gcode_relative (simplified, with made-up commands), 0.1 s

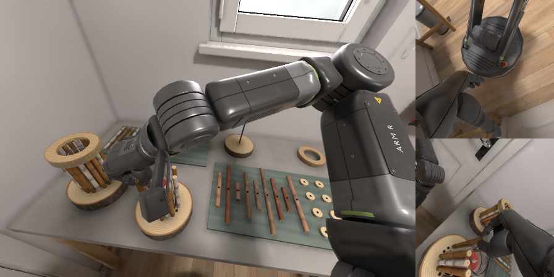R 381 14 978, 18 -2 -98, 42 90 6, 0, tips 16 36 124, 16 58 126, 6 45 63, -10 42 56, -22 42 51. L 220 263 639, 16 45 -88, 38 79 48, 96, tips 15 12 123, 21 -106 124, 4 -106 125, -13 -107 122, -28 -104 102. Base. Head -24 32. Camera 157 -36 1271, 68 -35 -65, -40 -91 7

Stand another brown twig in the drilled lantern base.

T1 G91 G1 X0.8 Y-0.3 Z-1.5 A0.0 B0.0 C0.0 S0.0
